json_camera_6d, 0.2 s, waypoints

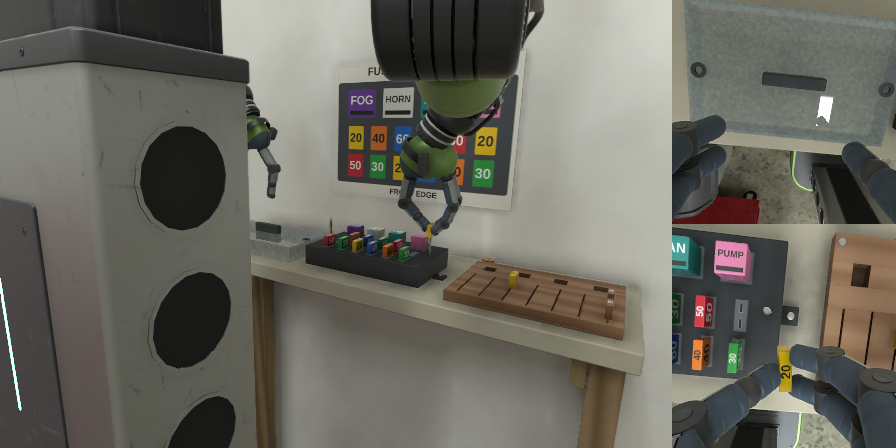R 162 -1 747, 13 91 40, 92 4 -38, 2, tips 0 -9 143, 12 11 146, -12 8 146. L -179 -77 949, 0 97 25, 84 14 -53, 80, tips 0 50 145, 12 -48 147, -12 -48 147. Base. Camera 1118, 1 -98 -22
{"right": {"position": [0.162, -0.001, 0.747], "rotation": [0.361, -0.419, 0.833, 0.924, 0.039, -0.381], "gripper": 0.002, "thumb": [0.000, -0.009, 0.143], "index": [0.012, 0.011, 0.146], "middle": [-0.012, 0.008, 0.146]}, "left": {"position": [-0.179, -0.077, 0.949], "rotation": [0.548, -0.212, 0.809, 0.836, 0.141, -0.530], "gripper": 0.080, "thumb": [0.000, 0.050, 0.145], "index": [0.012, -0.048, 0.147], "middle": [-0.012, -0.048, 0.147]}, "base": [0.000, 0.000, 0.000]}

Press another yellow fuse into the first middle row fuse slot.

{"right": {"position": [0.111, -0.018, 0.790], "rotation": [0.372, -0.419, 0.828, 0.918, 0.038, -0.394], "gripper": 0.000, "thumb": [0.000, 0.019, 0.125], "index": [0.012, -0.014, 0.132], "middle": [-0.012, -0.017, 0.131]}, "left": {"position": [-0.179, -0.077, 0.949], "rotation": [0.553, -0.219, 0.804, 0.833, 0.144, -0.534], "gripper": 0.080, "thumb": [0.000, 0.049, 0.146], "index": [0.012, -0.048, 0.147], "middle": [-0.012, -0.048, 0.147]}, "base": [0.000, 0.000, 0.000]}
